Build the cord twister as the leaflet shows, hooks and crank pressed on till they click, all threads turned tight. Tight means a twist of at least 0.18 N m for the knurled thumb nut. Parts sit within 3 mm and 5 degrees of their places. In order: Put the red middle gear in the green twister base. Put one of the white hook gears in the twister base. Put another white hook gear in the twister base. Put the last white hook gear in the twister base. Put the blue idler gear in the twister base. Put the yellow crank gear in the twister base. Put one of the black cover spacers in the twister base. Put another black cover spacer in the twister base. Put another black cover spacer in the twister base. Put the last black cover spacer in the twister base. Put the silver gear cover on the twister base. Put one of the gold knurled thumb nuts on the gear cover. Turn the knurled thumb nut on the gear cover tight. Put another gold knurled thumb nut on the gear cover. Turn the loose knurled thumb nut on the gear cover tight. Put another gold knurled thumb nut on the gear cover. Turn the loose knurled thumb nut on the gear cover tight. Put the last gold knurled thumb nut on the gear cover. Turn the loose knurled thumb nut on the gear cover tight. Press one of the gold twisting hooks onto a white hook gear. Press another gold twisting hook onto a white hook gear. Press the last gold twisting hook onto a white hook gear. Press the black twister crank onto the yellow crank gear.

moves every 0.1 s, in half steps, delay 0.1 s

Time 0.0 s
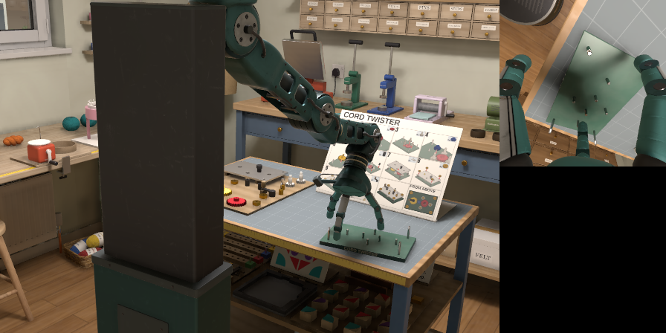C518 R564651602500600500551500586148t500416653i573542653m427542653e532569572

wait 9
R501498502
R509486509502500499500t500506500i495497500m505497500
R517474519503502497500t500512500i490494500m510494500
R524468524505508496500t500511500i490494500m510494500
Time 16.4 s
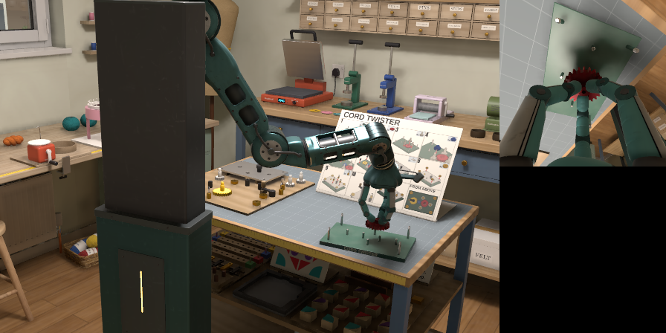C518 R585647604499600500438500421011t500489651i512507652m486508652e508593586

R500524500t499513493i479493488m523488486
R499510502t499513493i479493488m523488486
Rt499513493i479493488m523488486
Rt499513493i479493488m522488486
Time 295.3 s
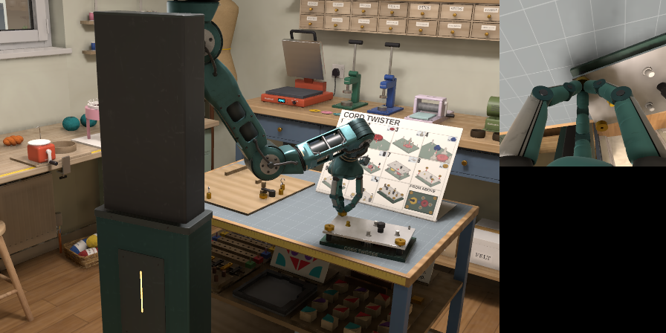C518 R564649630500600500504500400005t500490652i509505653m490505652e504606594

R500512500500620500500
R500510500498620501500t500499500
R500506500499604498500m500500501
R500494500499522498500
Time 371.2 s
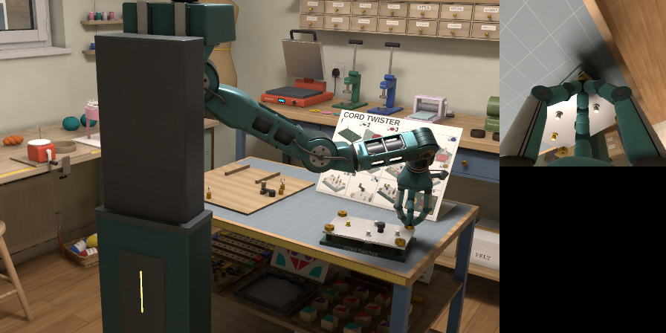C518 R607649610500600500465500406005t500489652i509505652m491505652e535602588

R500514500499610498500
R500510500499608498500
R502500499500546500500
R502488499500460500500
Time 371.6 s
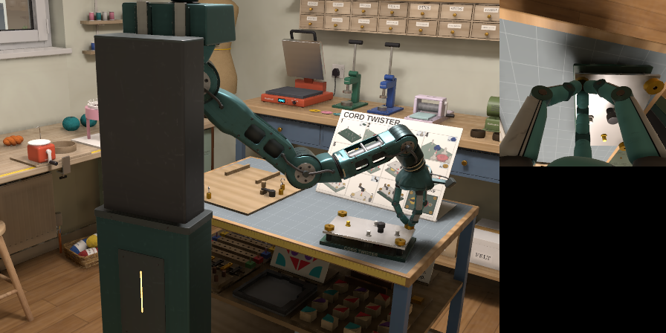C518 R607649610499600500413500450005t500489652i509505652m491505652e529609592

R502484499499410498500
R502488499499394498500
R500502500500400500500
R500516500502412499500
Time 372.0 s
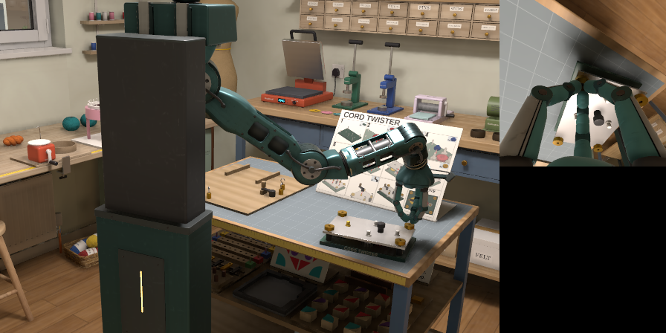C518 R607647609500600499458499409005t500489653i510506653m491505653e536601588

R502522499500426500500
R502514499500456500500
R500512500500484500500
hold
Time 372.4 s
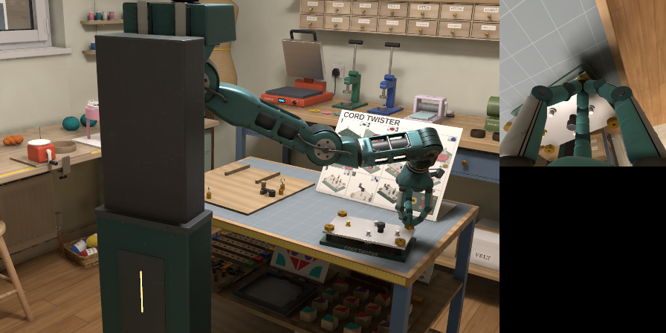C518 R607649610500600500501500400005t500489652i509505652m491505652e542591588

hold
R500512500498540501500
R500514500498580501500
R500514500500598500500
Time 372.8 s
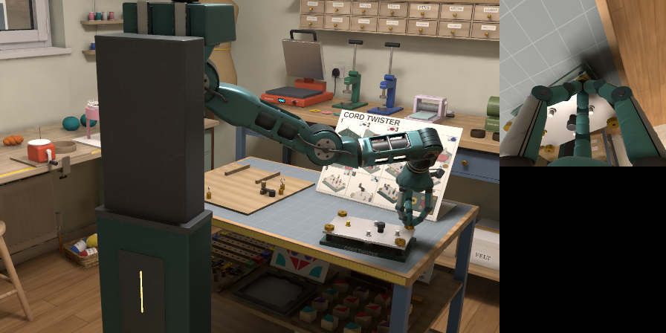C518 R607649610500600499482499402005t500489652i509505652m491505652e537599588

R500514500500606500500
R500512500500610500500
R500510500499608498500
R501500502499546498500
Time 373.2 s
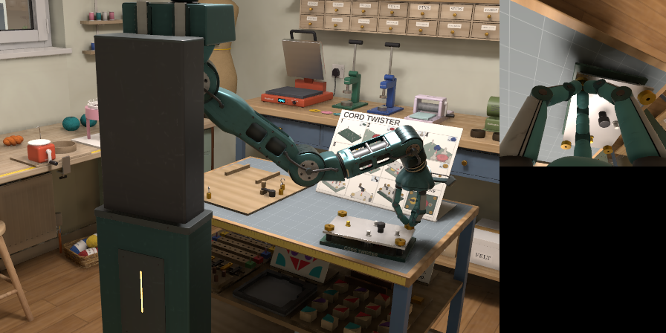C518 R607649609499600500418499442005t500489652i509505652m491505652e529609592

R501488502499458498500
R502484499500408500500
R503490497500396500500
R501502498500402500500
